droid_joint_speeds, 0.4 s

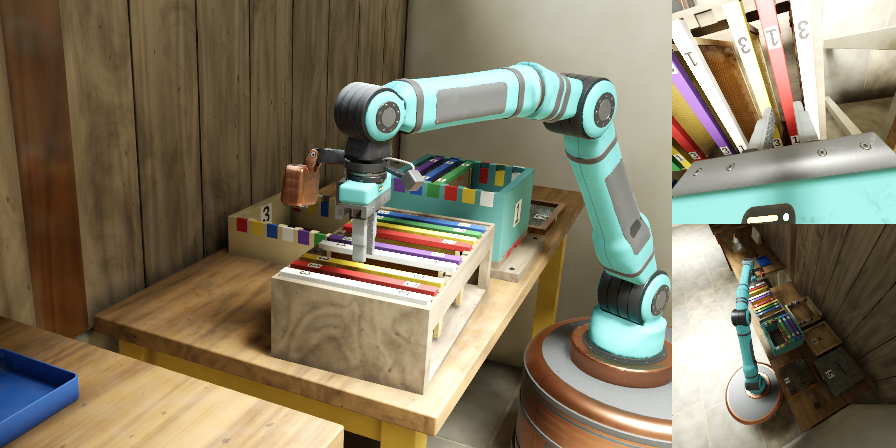R joints -43 31 60 0 89 61, 712 612 195, 0 -1 -100, 31 95 -1, 27. Camera 673 1708 609, 7 -94 -32, -100 -9 3

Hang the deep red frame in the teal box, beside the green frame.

[0.00, 0.00, 0.00, 0.01, -0.01, 0.01, 0.75]
